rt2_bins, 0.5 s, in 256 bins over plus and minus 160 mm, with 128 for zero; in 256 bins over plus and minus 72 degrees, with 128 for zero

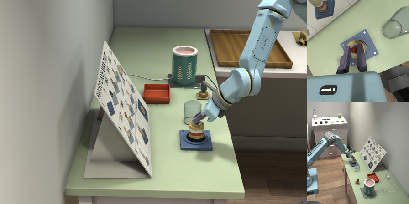R 630 200 88, 64 -22 -74, -32 -95 0, 18. Camera 753 1462 782, 1 -89 -46, -100 -2 1

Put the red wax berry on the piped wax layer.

0 127 128 128 128 128 128 161
